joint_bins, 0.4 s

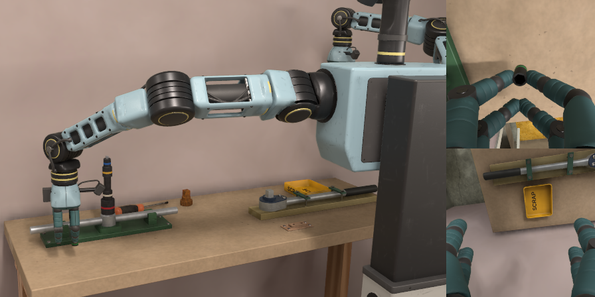R joints 123 30 -111 72 -62 96 128, 539 -182 366, 0 0 -100, 0 100 0, 112, tips 19 -66 131, 19 66 131, -19 66 131, -19 -66 131. L joints 50 95 -84 61 112 -62 -42, 273 709 58, 0 0 -100, -100 4 0, 8, tips 19 11 130, 19 -13 131, -19 -6 130, -19 3 130. Torso joints 782. Base. Camera -997 817 568, 91 -36 -23, -36 -93 3

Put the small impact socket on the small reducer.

128 127 128 127 128 128 128 255 128 128 128 128 128 128 128 128 128 128 128 128 166 137 166 160 86 68 158 0 128 128 128 128 128 128 128 128 128 128 128 128 128 128 128 128
